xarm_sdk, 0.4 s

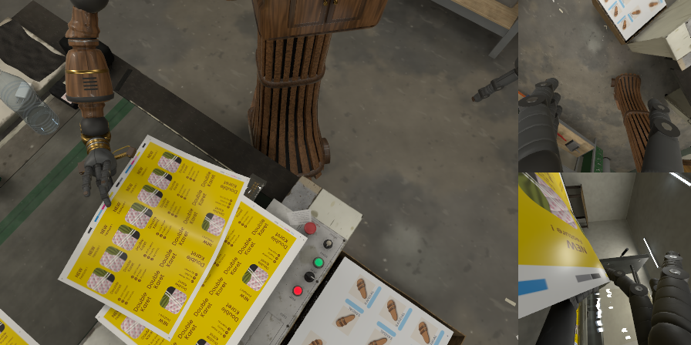R 492 -603 264, 98 17 10, -10 -2 100, 0, tips 0 -8 145, 23 89 140, 0 4 147, -23 78 145. L 435 369 443, 0 0 -100, 0 -100 0, 126, tips 0 76 145, 23 -74 147, 0 -74 147, -23 -74 147. Camera 857 -283 1258, -36 6 -93, 15 99 0
right.set_servo_cartesian([491.9, -603.5, 263.7, 84.3, -0.1, 99.7])
right.set_gripper_position(0)
right.move_thumb(0.0, -8.0, 145.0)
right.move_index(23.0, 89.1, 140.0)
right.move_middle(0.0, 3.9, 147.4)
right.move_ring(-23.0, 77.7, 145.3)
left.set_servo_cartesian([435.1, 369.3, 442.6, -180.0, 0.0, 0.0])
left.set_gripper_position(850)
left.move_thumb(0.0, 75.8, 144.9)
left.move_index(23.0, -74.1, 146.5)
left.move_middle(0.0, -74.1, 146.5)
left.move_ring(-23.0, -74.1, 146.5)

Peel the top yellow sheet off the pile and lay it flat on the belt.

right.set_servo_cartesian([493.2, -603.7, 264.4, 84.0, -0.2, 99.7])
right.move_thumb(0.0, 14.4, 131.9)
right.move_index(23.0, 89.1, 140.2)
right.move_middle(0.0, -30.5, 123.5)
right.move_ring(-23.0, 77.6, 145.4)
left.set_servo_cartesian([435.5, 369.7, 442.2, -180.0, 0.0, 0.0])
